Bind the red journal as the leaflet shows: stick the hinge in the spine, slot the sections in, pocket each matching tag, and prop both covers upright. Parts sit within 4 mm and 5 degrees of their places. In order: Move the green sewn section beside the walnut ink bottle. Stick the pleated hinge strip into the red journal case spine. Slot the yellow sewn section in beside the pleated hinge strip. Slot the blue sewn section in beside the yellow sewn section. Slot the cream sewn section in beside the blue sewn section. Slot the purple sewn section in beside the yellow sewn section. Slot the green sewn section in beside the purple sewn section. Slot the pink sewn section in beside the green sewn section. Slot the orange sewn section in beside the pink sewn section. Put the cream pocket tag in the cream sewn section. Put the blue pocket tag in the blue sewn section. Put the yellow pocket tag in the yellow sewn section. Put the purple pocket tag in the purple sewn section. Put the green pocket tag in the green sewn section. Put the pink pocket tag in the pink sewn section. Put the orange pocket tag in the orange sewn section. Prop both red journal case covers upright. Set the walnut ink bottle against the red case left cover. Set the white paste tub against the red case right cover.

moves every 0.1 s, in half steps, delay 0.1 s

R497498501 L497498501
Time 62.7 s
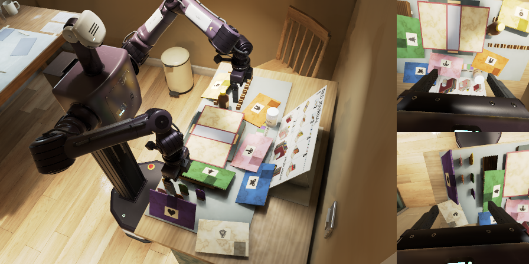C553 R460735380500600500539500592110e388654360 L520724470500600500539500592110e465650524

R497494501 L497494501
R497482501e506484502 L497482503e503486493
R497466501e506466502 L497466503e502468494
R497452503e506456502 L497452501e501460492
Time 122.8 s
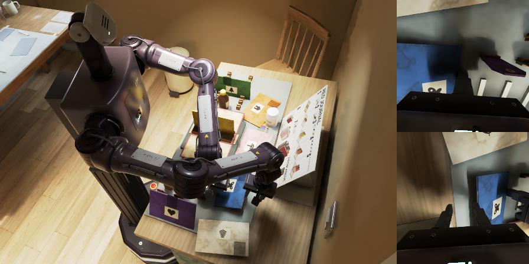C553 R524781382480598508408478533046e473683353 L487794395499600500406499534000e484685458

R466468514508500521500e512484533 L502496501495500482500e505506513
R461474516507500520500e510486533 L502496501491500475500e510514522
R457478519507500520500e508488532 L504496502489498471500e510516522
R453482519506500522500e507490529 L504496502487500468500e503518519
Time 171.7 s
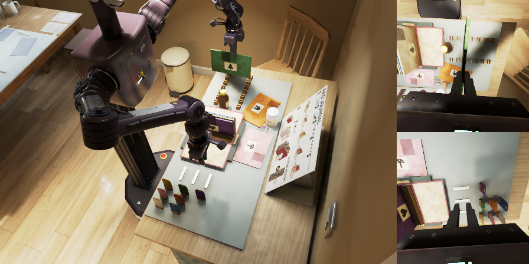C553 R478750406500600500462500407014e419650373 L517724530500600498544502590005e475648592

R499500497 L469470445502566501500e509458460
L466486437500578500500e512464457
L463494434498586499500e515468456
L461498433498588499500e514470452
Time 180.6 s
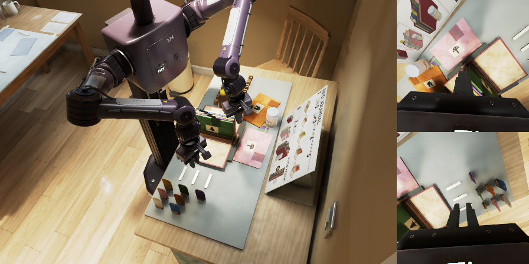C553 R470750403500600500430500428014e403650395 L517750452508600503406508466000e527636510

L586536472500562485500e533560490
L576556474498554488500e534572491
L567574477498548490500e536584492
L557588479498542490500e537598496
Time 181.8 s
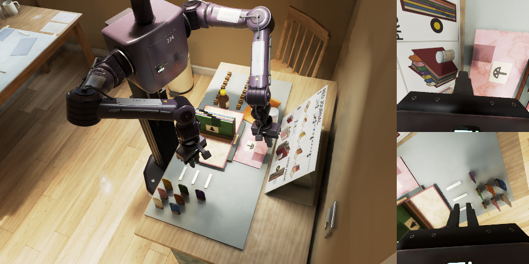C553 R470750404500600500430500428014e403650395 L549781440522597490413524542000e541671509

hold
L497500501
hold
L497498501
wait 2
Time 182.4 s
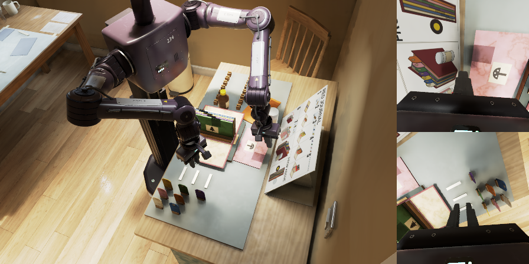C553 R470750404500600500430500428014e403650395 L549781440522597490413524542000e541672509

hold
L501508503
L502520501e501526498
L504532502e503544499
L506540502e500540496
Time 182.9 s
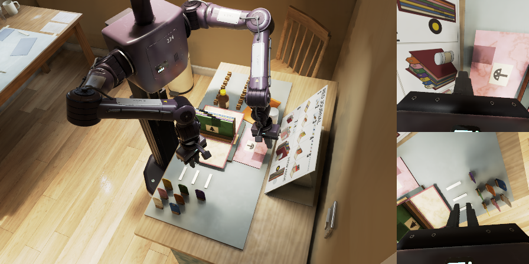C553 R470750404500600500430500428014e403650395 L549783439522597490413524542000e541674508

L504538502
L501530503
L494518508500498500500
L488508512500496500500
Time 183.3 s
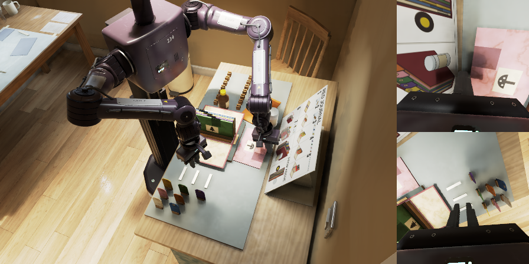C553 R470750403500600500430500428014e403650395 L550791439522597490413524542000e541681507

L488502517499492502500
L489500519500490500500
L489500515
L490498509500498500500
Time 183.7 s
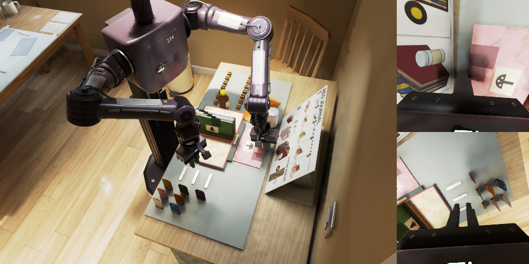C553 R470750404500600500430500428014e403650395 L548793442522597491410524537000e542681509

L492490508
L492480508501500503500
L491468507504500511500
L488462508507502518500
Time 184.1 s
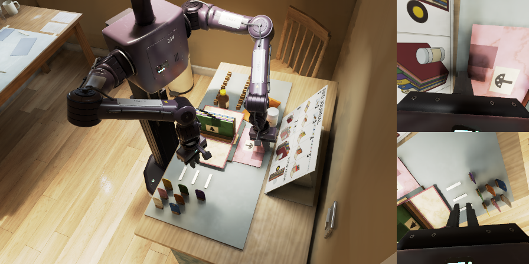C553 R470750403499600500430500428014e403650395 L548791443522597491410524536000e542680510

L485462509510502526500
L482462512514500532500
L477462512514500532500
L475464513514502532500
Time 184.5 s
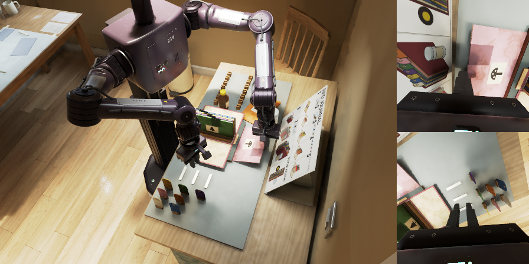C553 R470750403500600500430500428014e403650395 L546782443505600498407505537000e543676511

L472466514514502534500
L469468517514500534500e483494473
L464472517514500532500e480494465
L462474518514500532500
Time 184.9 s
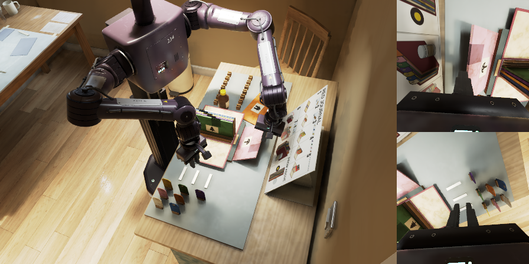C553 R470750403500600500430500428014e403650395 L542774445481598507409479537000e541674508

L462480518513500532500
L467486516510500526540
L477494512506502516540
L488502508504502506540
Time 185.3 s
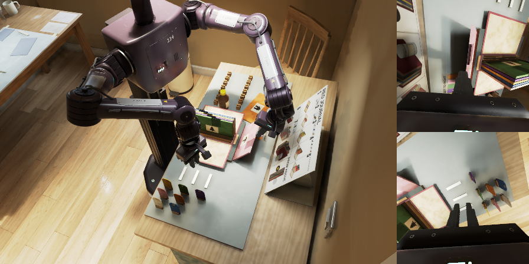C553 R470750404500600500430500428014e403650395 L536769448460590516416457534000e537674502

L491504507502500501540
L491506507500500500533
hold
hold
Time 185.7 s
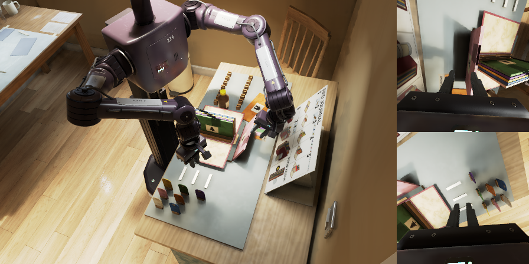C553 R470750404500600500430500428014e403650395 L535768448458589517417455533042e536674501

hold
L493506506499500502500
L483506510504500511500e487502479
L474506515507500518500e475506472
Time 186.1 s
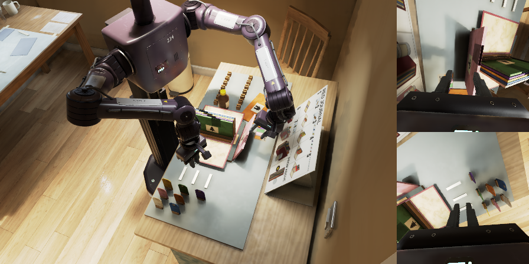C553 R470750404500600500430500428014e403650395 L534768448457588517418453533046e536675500

L469508515509500519500e473516467
L472506514507502518500e474514469
L485496509502502510500e485502485
L496488505e498490499
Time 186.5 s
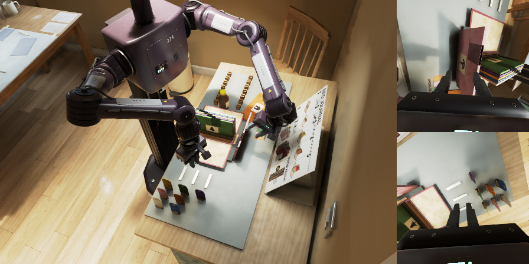C553 R470750403500600500430500428014e403650395 L529768450443579523427439529047e531675494

L501486503
hold
L498498506499500497500
L496500505499500493460
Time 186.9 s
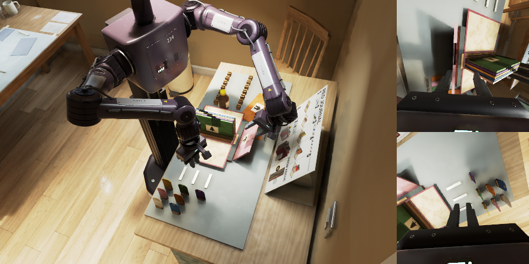C553 R470750404500600500430500428014e403650395 L529766450443579523427438530046e531673495

L492504508493500482460
L486504512487500468460
L481496514481500457500
L472490514478500449460
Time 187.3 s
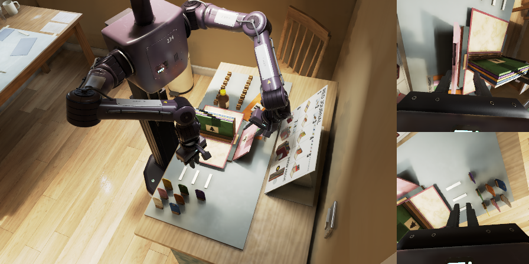C553 R470750403500600500430500428014e403650395 L527767451455587519419451533045e538671504

L474490510483500460469
L482494505490500478500
L490498502495500491500
L495498502498500495500
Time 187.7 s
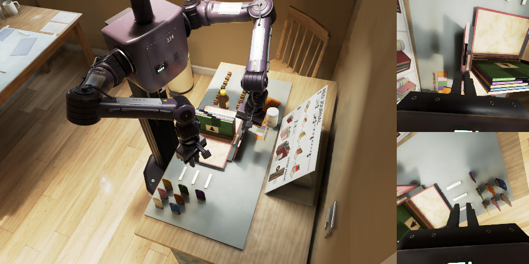C553 R470750404500600500430500428014e403650395 L523765453481598508409480537005e544666516

hold
hold
hold
hold
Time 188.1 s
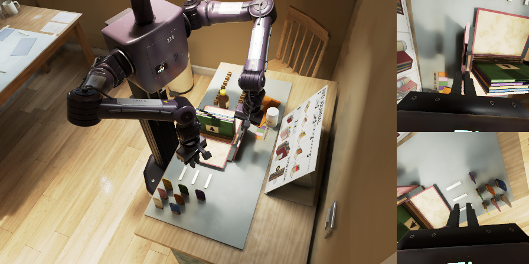C553 R470750403499600500430500428014e403650395 L522765453484598507409482537005e544665516

L498498504
L502486501
L504466500
L506438501
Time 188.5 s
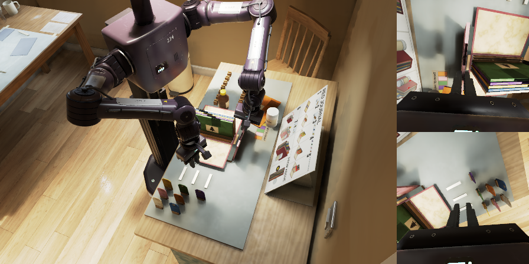C553 R470750403500600500430500428014e403650395 L522764453484598507409482537005e544665516

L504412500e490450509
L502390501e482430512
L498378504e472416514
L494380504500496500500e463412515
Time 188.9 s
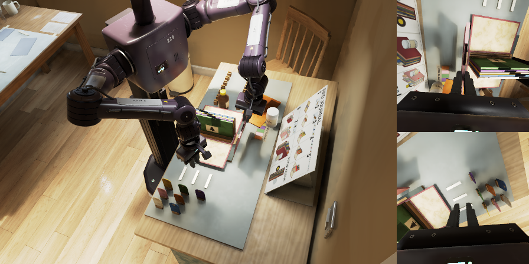C553 R470750404500600500430500428014e403650395 L524746453484598506409483537005e542654520

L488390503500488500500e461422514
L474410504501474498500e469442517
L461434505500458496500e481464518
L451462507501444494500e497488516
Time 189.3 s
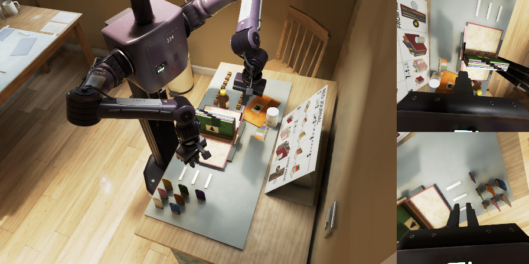C553 R470750404500600500430500428014e403650395 L521722453484599504405483527000e535637525

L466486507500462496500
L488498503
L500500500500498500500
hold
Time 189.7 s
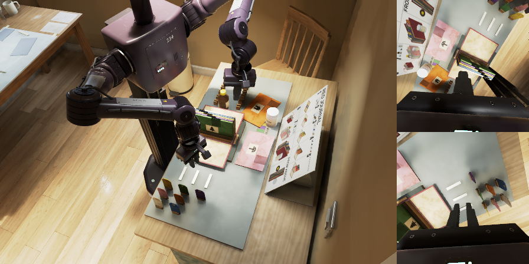C553 R470750404500600500430500428014e403650395 L514717454487599500401487501000e534635528

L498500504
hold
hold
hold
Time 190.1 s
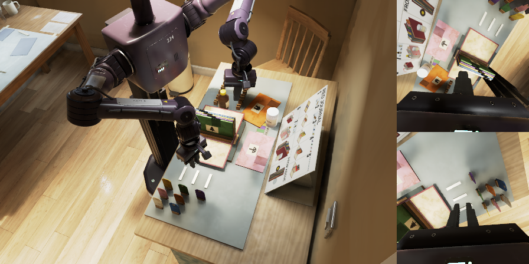C553 R470750403500600500430500428014e403650395 L514717453487599500401487501000e534635528

L507512499500502496500
L518530495500506491500
L532556487499512487500
L545580482498516480500
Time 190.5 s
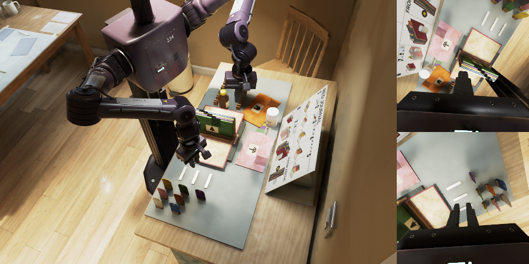C553 R470750404500600500430500428014e403650395 L516720453490600501401490503000e534636526

L552592477497518477500
L556596476496518474500
L557598474494518473500
L557598474492520473500e495538450
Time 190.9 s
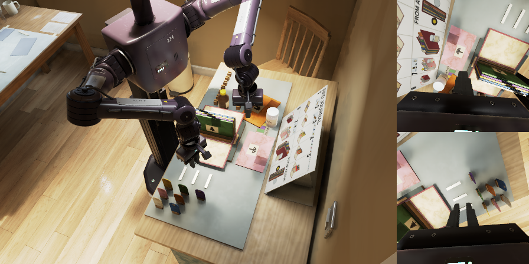C553 R470750403500600500430500428014e403650395 L527740447507600500401507516000e535642516

L557598474491520475500e500550454
L558598473491520475500e513574464
L556598472490520474500e524600475
L555594474489518476500e526608490
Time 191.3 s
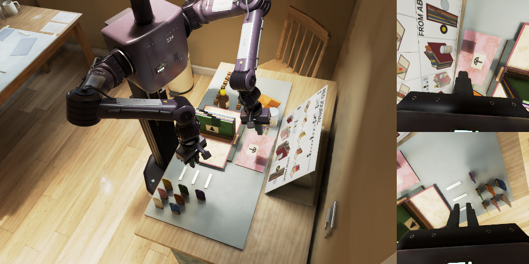C553 R470750403500600500430500428014e403650395 L540762441525596492408526530000e536654507

L545574482491514481500e518584499
L531550489493510486500e506552496
L513524495495506491500e502528496
Le500510500
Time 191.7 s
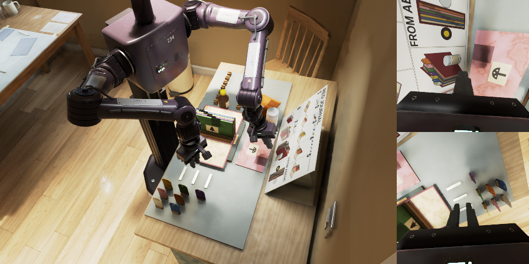C553 R471750403500600500430500428014e403650395 L550779436537591483417541537000e539671506

L499498502
hold
hold
hold
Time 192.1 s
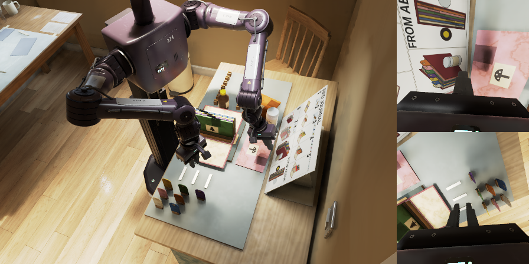C553 R470750403500600500430500428014e403650395 L550780436539591482418543538000e539672506

L502510501
L504522500e500526500
L507534499e502544501
L510540498
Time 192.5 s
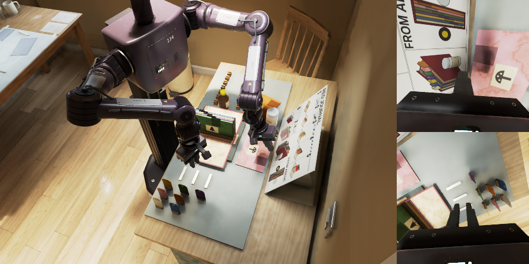C553 R470750404500600500430500428014e403650395 L551783435539591482418542538000e540674506

L506538501
L499528502
L489514510499498502500
L479506517499496502500
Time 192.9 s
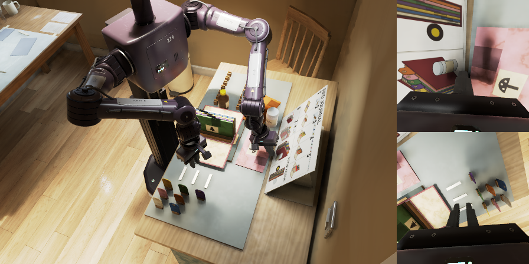C553 R470750403500600500430500428014e403650395 L552791435539591482418542538000e539681505

L475502522500494500500
L473502521500494500500
L480502515500496500500
L487500510
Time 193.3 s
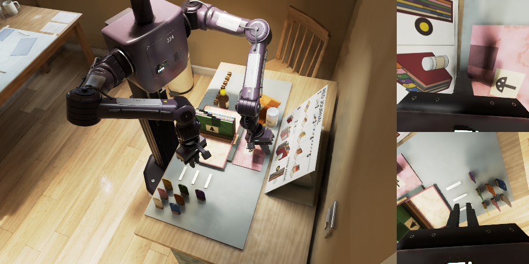C553 R470750404500600500430500428014e403650395 L547792438539591484416542534000e540682505

L491492505
L491480505
L491468507502500505500
L488462508504500511500
